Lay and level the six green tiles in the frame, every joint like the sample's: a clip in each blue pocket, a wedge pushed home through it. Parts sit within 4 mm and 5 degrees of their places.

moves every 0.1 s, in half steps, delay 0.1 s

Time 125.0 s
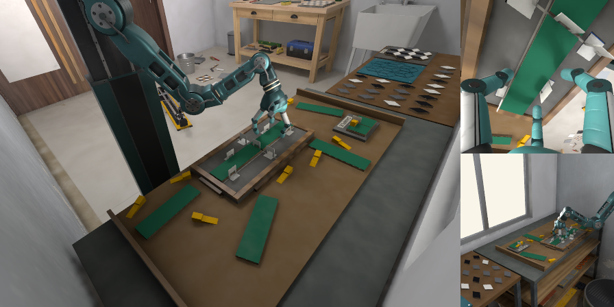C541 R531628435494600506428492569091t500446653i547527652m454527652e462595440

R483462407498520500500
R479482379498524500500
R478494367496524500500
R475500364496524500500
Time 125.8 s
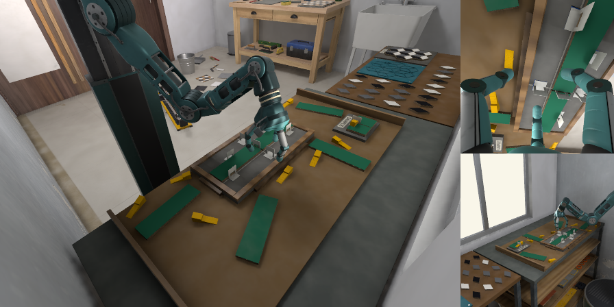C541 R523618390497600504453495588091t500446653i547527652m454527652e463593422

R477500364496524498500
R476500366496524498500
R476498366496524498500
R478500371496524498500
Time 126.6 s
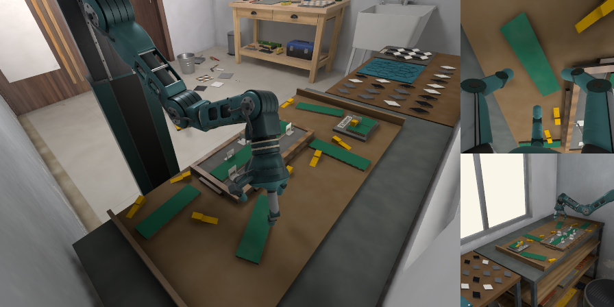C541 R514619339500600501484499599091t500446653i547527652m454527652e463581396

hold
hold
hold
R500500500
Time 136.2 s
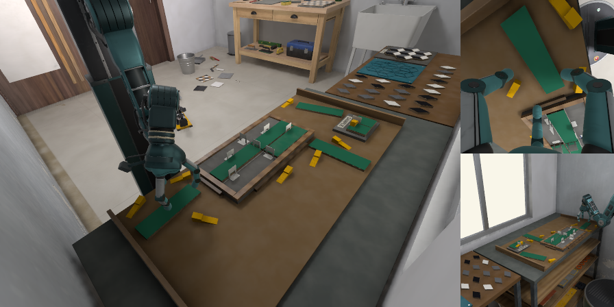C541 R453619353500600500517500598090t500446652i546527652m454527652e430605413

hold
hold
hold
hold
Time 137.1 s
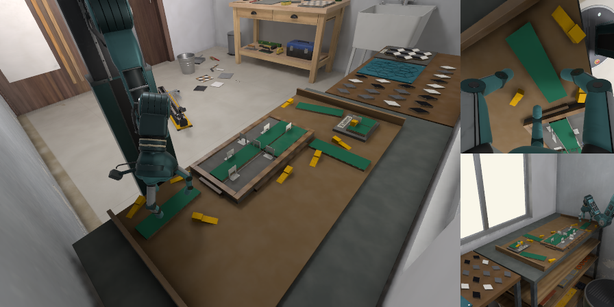C541 R450623350500600500517500599090t500446652i546527652m454527652e428605413

R502560500
R500554500
R500542500
R500522500
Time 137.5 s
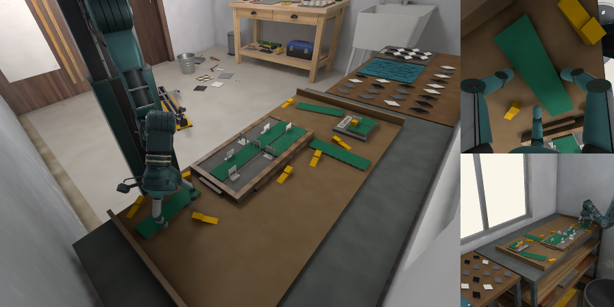C541 R450634350500600500517500598090t500446652i546527652m454527652e425607418

hold
hold
Rt500506500i495497500m505497500
Rt500511500i490494500m510494500
Rt500512500
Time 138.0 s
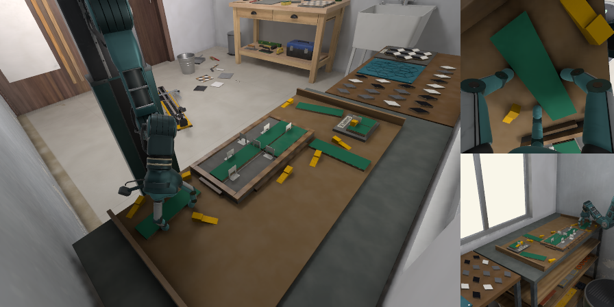C541 R450635350500600500517500598090t500446652i546527652m454527652e425607419

Rt500512500i494496500m510494500
Rt500501500i497498500m502499500
Rt500504499i491495499m506496499
Rt500508497i485491497m511494497
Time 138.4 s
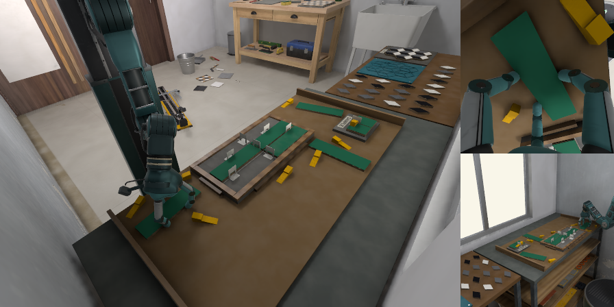C541 R450635350500600500517500599075t500456653i543525653m461522653e425607419

Rt500510498i484491497m512493497
Rt500511498i483490497m513492497
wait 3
R500498500
R500496500
R500492500
R500490500
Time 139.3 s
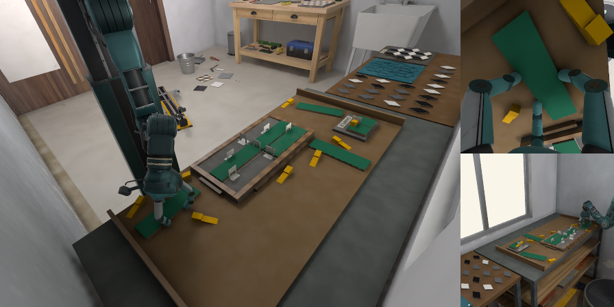C541 R450635350500600500517500598070t500460652i543525653m465520652e425607419

R500486500
R500482500
R502462500
R508444503
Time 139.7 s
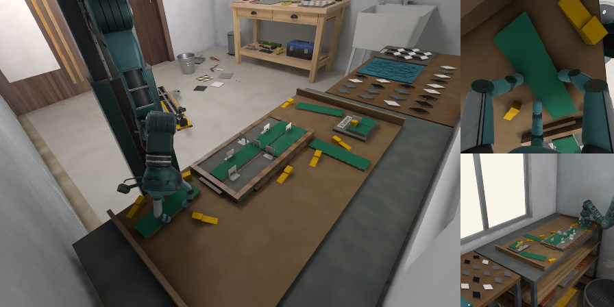C541 R450633350500600500517500598065t500464651i542524653m468519651e425607418

R532428515502502500500
R561430531502502502500
R593454546502504502500
R614482556502504504500
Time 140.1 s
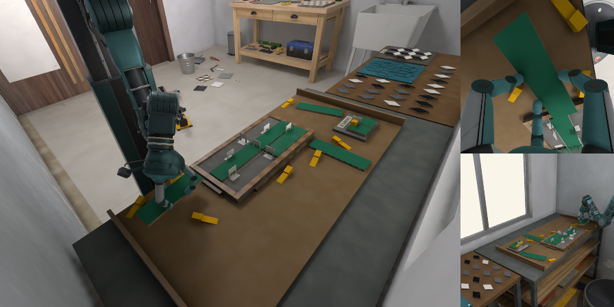C541 R456620353500600500518500598065t500464651i542524653m468519651e431604413

R622498561
R624500563502504502500
R622502561504504502500
R620502561504504502500
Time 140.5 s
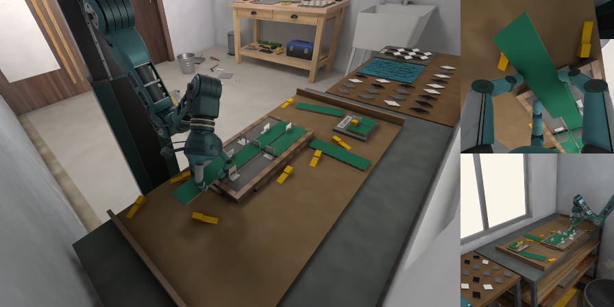C541 R477618364498600501520499598065t500464651i542524653m468519651e444601414

R616500558
R605500553502502500500
R584500540502502500500
R559500531502502500500
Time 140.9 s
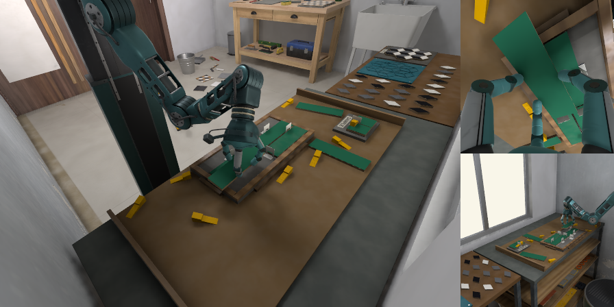C541 R501619376496600503523498597065t500464651i542524653m468519651e459594417

R530498515
hold
R500498500
hold
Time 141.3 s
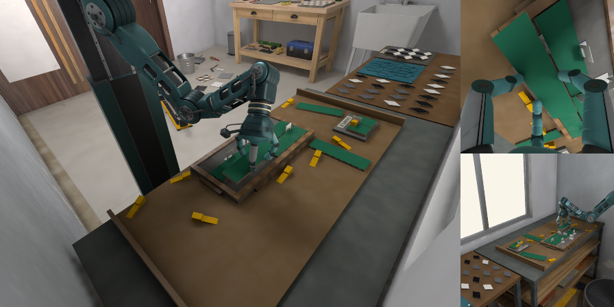C541 R512619382496600504524497597065t500464651i542524653m468519651e464591418

hold
hold
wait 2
R498498498
hold
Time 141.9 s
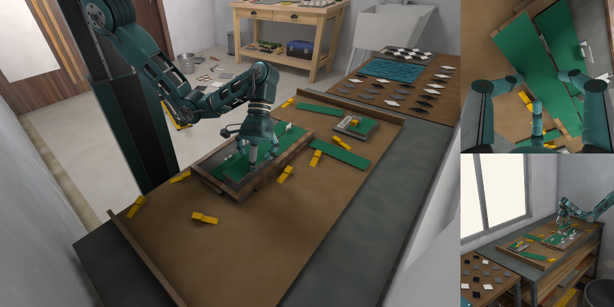C541 R512619382496600504524497597065t500464651i542524653m468519651e464591418

hold
hold
R500506498500502502500
R500512498
R500518498500502502500
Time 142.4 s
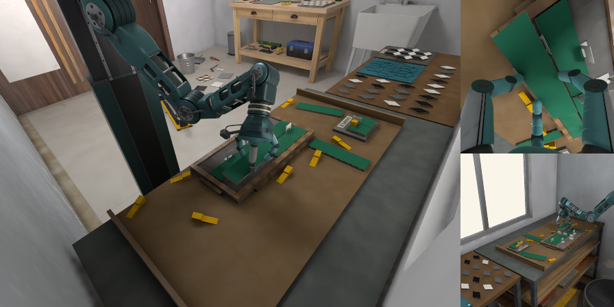C541 R512620381495600504525497597065t500464651i542524653m468519651e464591418

R500520500
R498520502
R499520506
R499520506
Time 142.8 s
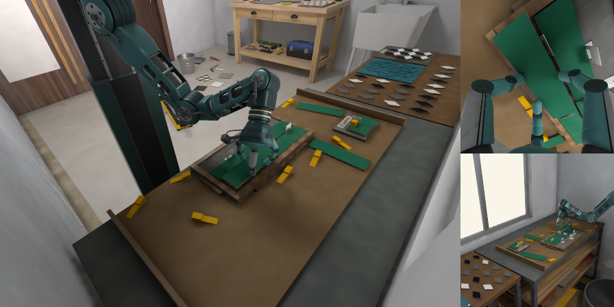C541 R512624381495600504525497597065t500464651i542524653m468519651e463592418

R499518506
R498518504
R500518502
R500512500
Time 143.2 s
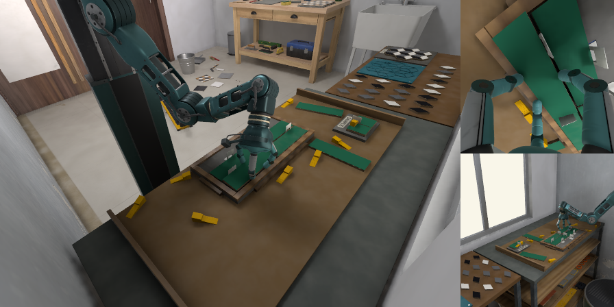C541 R512629382495600504525497597065t500464651i542524653m468519651e461593420

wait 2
Rt500502499i484491497m505497499
Rt500494501i492495499m498501501
R500498500t500486501i501500499m489506501
R500496500t500483501i504502500m486508501
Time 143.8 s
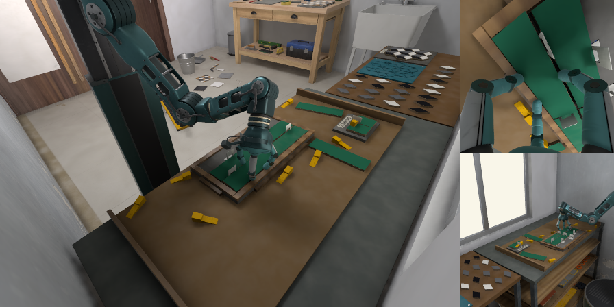C541 R512629382495600504525497597065t500463651i542524653m468519651e461594420

R502492500i505503500m485509501
R502484498i504502500m492505500
R503466494500498500500m498501500
R506452481498496498500
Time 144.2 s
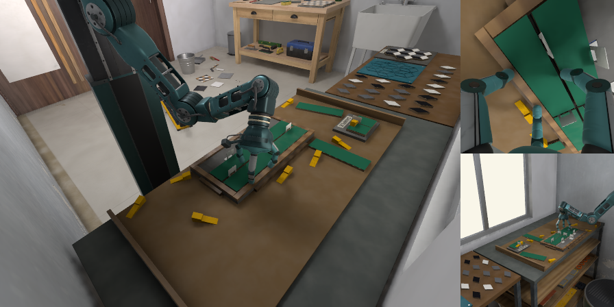C541 R512628382495600504525497597090t500447652i546527653m453527653e462593419

R519456446498490496500
R534472412497486494500
R542490394497486494500
R542500394495488494500
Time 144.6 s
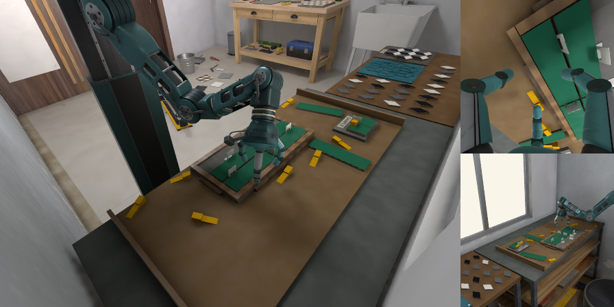C541 R516620372497600503519498598091t500447652i546527652m454527653e466588414

R534502412496490496500
R525500439496492496500
R515500468498494496500
hold
